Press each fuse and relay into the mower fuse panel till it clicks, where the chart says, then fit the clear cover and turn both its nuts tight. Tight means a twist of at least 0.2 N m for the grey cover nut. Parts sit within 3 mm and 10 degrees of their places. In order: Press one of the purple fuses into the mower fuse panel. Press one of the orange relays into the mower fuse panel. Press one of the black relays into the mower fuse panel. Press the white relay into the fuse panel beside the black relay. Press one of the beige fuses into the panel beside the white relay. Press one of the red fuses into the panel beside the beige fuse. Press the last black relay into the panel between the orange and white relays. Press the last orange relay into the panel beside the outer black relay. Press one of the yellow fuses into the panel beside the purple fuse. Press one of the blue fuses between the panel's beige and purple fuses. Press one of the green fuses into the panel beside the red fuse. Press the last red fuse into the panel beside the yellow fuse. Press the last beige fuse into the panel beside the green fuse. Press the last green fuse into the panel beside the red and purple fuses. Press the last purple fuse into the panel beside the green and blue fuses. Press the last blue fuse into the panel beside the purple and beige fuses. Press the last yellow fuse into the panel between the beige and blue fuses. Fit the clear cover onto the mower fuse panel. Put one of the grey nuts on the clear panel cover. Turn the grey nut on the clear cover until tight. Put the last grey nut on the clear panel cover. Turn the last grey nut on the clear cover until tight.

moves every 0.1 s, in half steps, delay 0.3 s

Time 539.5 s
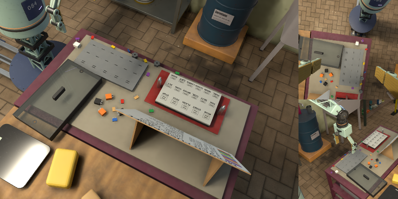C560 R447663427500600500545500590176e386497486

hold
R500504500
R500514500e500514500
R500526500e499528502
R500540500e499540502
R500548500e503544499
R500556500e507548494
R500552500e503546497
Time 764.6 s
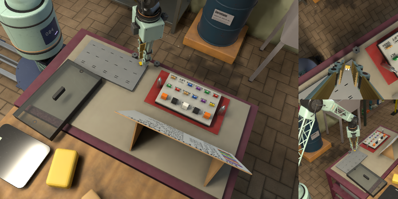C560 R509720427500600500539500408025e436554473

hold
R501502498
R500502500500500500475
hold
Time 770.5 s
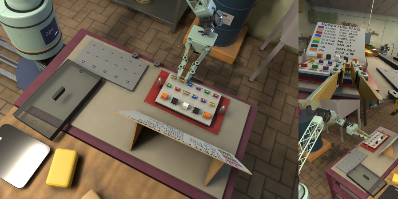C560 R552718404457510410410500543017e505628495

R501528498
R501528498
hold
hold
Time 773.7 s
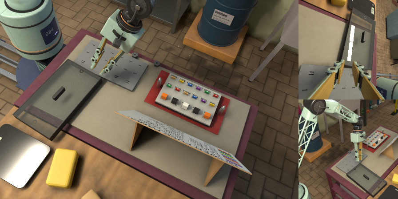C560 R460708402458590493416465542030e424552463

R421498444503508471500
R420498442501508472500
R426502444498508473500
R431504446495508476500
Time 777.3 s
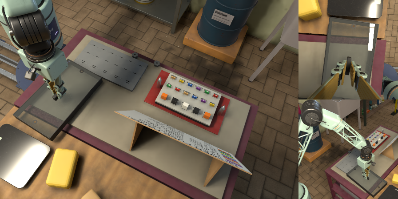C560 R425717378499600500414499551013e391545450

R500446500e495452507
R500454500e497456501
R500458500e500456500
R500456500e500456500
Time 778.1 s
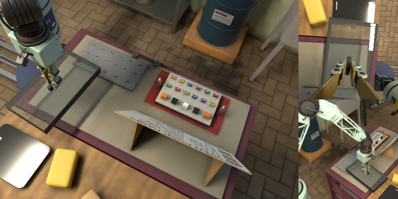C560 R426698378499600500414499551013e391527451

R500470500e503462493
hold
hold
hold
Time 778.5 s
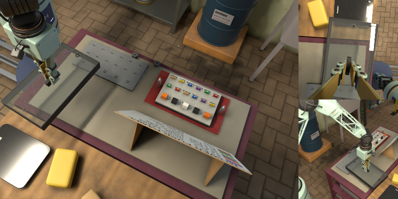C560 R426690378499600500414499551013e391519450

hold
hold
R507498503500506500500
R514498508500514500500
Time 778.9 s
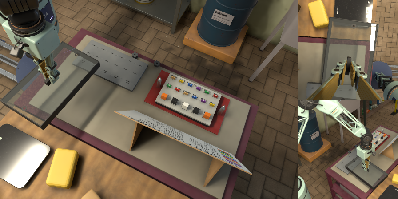C560 R426690378499600500414499551013e391518449

R527500513498524499500
R540500518498532499500
R553500524501542498500
R560500529501548498500
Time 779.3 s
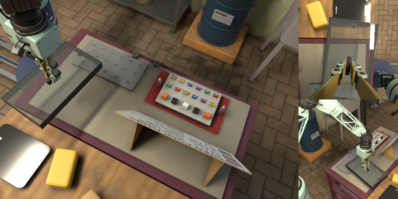C560 R428690380499600499419500559013e393518450

R563502530501552498500
R563502530501552498500
R562502529502552496500
R563502530502552496500
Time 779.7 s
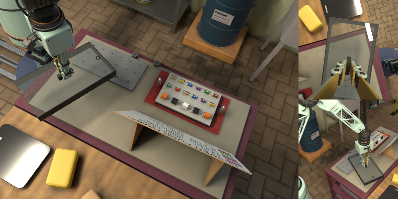C560 R440691385499600499443500582013e399519453

R563500530500552496500
R564500528499552497500
R563500530501554498500
R563500530502554496500
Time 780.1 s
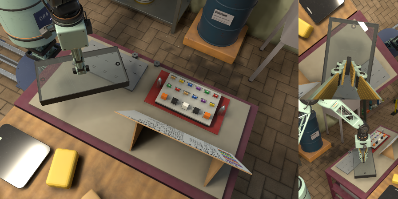C560 R453691391499600499478501598013e406520455

R563502530502552496500
R565500526502550496500
R572502519501542498500
R578502510501534498500
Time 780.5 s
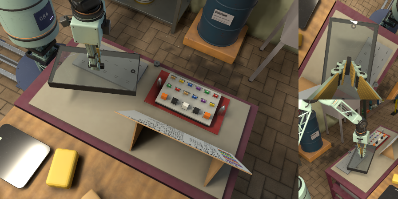C560 R466691397499600499517501599013e413521458

R590502497501522498500
R597502490502512496500
R605502480
R609502477
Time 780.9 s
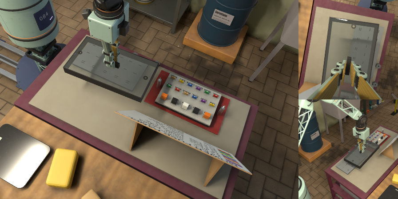C560 R482692399498600499541501591013e422525458

R612502474
R612504474
R611502476
R609502475
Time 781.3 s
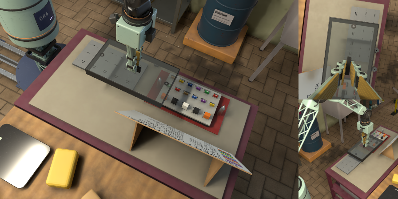C560 R504692394498600500543500590013e435535454

R609502475
R610504473
R609502475
R609502475
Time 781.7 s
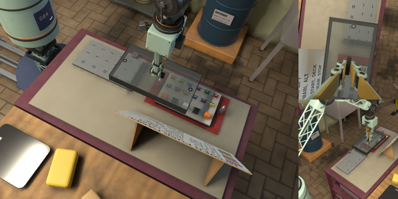C560 R527693389498600501543500590013e449547450

R598504477
R586506481
R562512484
R541516489
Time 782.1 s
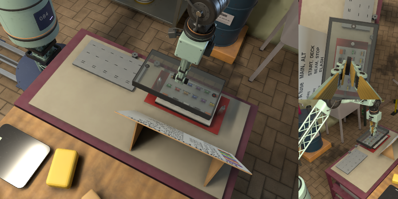C560 R548693384498600501543500590013e462562446

R517526494
R505530498499500497500
R498532499
R498530499
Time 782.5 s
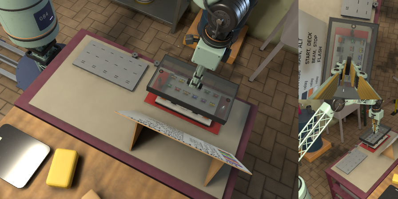C560 R558697382499600500543500590013e468570444

R498520499
R500514500
hold
R500500500
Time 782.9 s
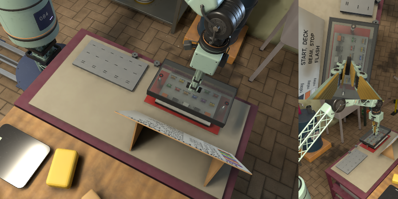C560 R558703382500600500543500590013e469572443

hold
hold
R498500499
R498504499500502500500
R496508498
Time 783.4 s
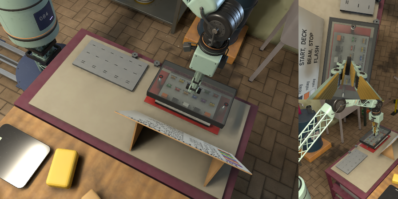C560 R558704382500600500543500590013e469572443

R496510498501500503500
R498510499
R500510500
R499510502
R500510500
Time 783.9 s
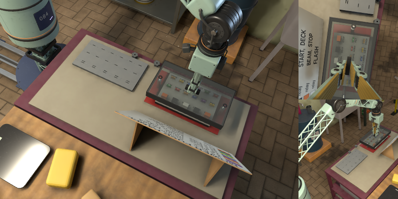C560 R557706381499600500543500590013e469574443

R500512500
R500510500
R500506500
R500502500
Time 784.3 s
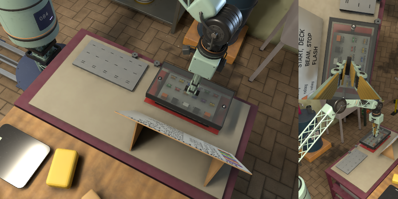C560 R557708381499600500543500590013e470575442

hold
R500500500
R500500500
hold
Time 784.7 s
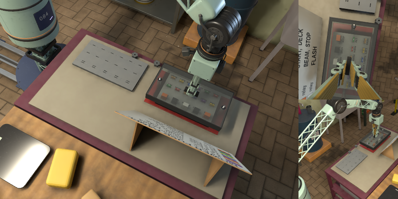C560 R557710381499600500543500590013e470575442

R500500500
hold
hold
R500500500
R495500502
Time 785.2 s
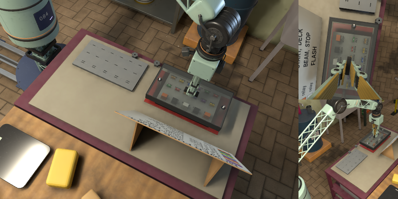C560 R557710381499600500543500590013e470575442

R490500503
R488500504
R484500507
R482500508
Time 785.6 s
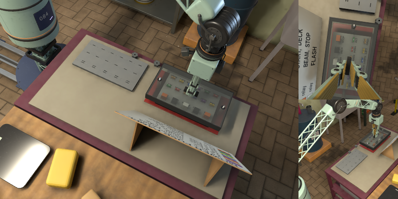C560 R557710382499600500543500590013e470575442

R481500505
R481500505
R483500506
R483500506
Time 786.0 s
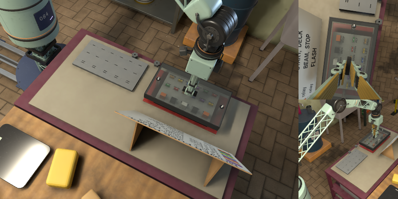C560 R555710382500600500543500590013e469573443

R480500507
R480500507
R483500506
R486500503
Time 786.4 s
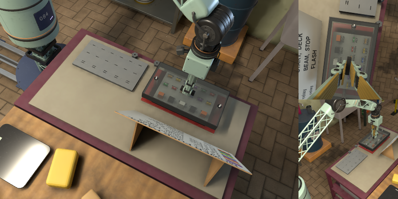C560 R553710383500600500543500590013e467570443

R490500503
hold
hold
R497500501
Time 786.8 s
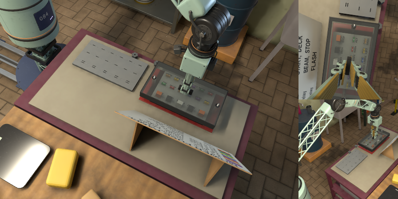C560 R551710383500600500543500590013e466569443

R502500501501500503517
hold
R502500501
hold
hold
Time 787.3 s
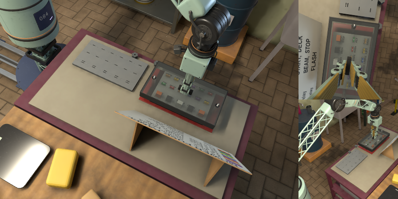C560 R551710383500600500543500590016e467570443

R500490500
R500476500
R499452502500498500500
R496438505500494500500
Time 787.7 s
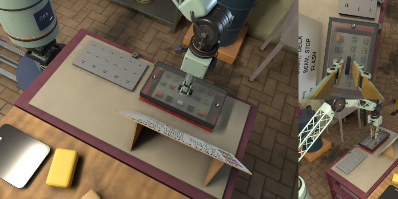C560 R552710384499600500543500590030e467570443

R490440515500480500500
R482458527500462500507
R475482541500442500500
R466498551500428500500
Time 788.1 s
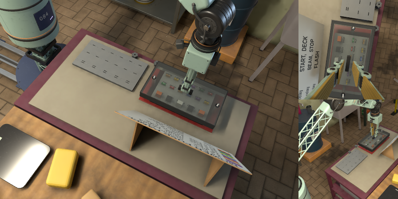C560 R551700384499600500540500592030e464564446

R463508559500420500500
R463512560502418501500
R463510560501416503500
R463512559501416503500
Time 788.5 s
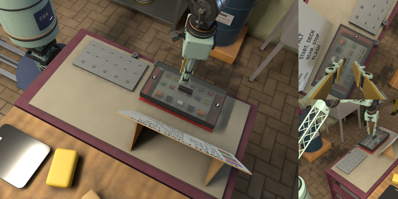C560 R546697393500600499498501600037e459554453

R463512559501418503500
R461512558502418501500
R461512560502416501500
R463512560501418503500
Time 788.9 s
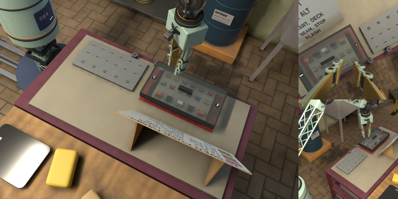C560 R538699406501600499442501581037e455547459

R464514557501420503500
R466520553501424503500
R469530546504436502500
R479546535504452502500
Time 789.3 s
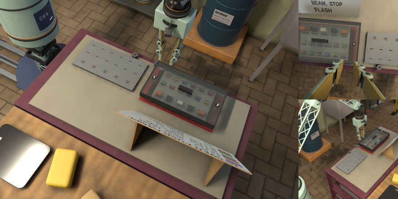C560 R530702418501600499406502535037e452541465

R488562519501472503500
R494564509501488503500
R498550504
R500532500
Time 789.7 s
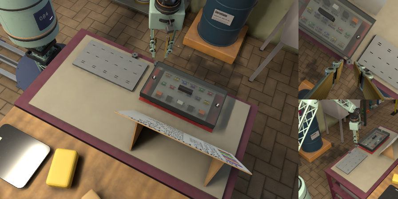C560 R525709426501600500400501493037e453541467

R500512500
hold
hold
hold
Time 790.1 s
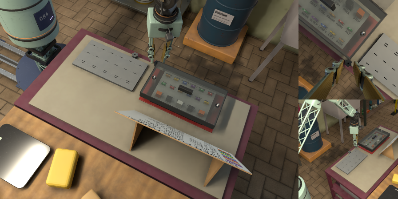C560 R525718427500600500400500490037e457545465

R500508500
R500516500
R500524500
R500528500
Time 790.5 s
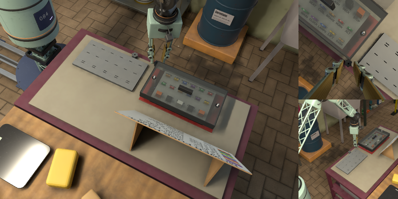C560 R525719427500600500400500491037e457546465

R500524500
R500518500
R500508500
hold
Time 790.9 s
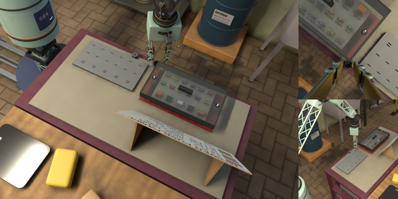C560 R525724427500600500400500491037e460549463

hold
R500498500500500500463
hold
hold
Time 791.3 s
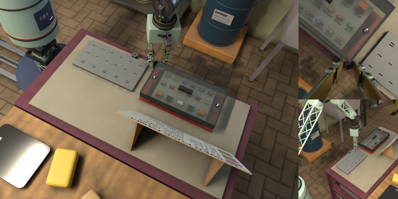C560 R525725427500600500400500491037e460549463

hold
hold
hold
hold
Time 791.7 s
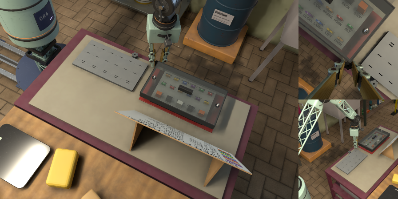C560 R525725427500600500400500491025e460549463

hold
R500488500
R500474500
R500448500
R503430497500498500500
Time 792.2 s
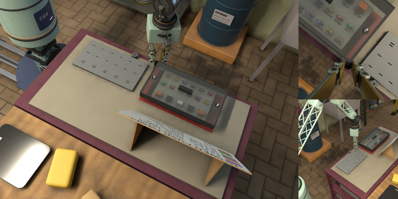C560 R525725427500600500400500491025e460549463

R514420486500494500500
R528426473500490500500
R551442449502484501500
R569456431502478501500
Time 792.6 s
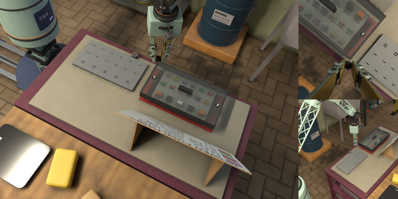C560 R526712426501600500401501489025e454542466

R585470418500474500500
R592476412498472499500
R595478409497470497500
R594478406497470497500
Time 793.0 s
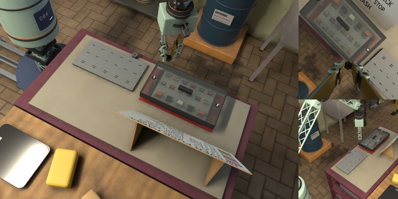C560 R538701414499600502403500475025e457547461

R594478406497470497500
R593480410497470497500
R587484419498472495500
R578486424496476494500
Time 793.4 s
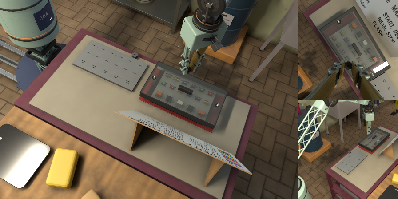C560 R557695395498600502411499455025e467564451

R571490432496478494500
R564502438497480497500
R554518446499482497500
R538534464499488497500
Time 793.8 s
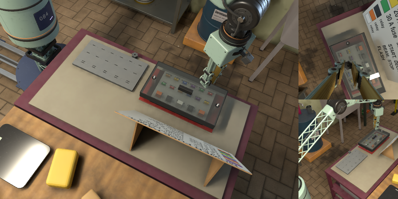C560 R573691379499600501420500440025e476585442

R521540480497494497500
R510536491
R503526497
R502512501
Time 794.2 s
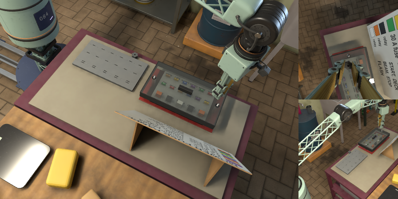C560 R580696371500600501426501433025e483605436

hold
hold
hold
R501502498
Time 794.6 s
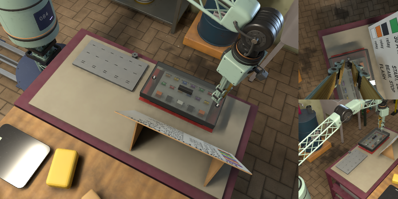C560 R581699371501600500426500433025e483604436

R503504497
R504508495
R507510494
R507510494
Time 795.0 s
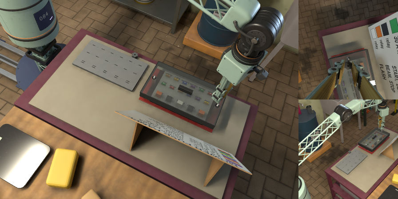C560 R581700371501600500426500433025e483605436

R507510494
R505510493
R504510495
R504510495
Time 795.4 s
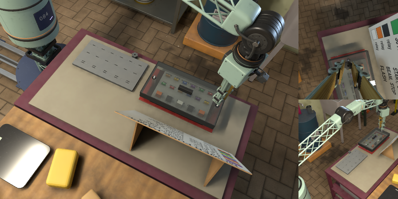C560 R582702370500600500426500433025e484609435

R504510495
R503510497
R500512500
R500510500
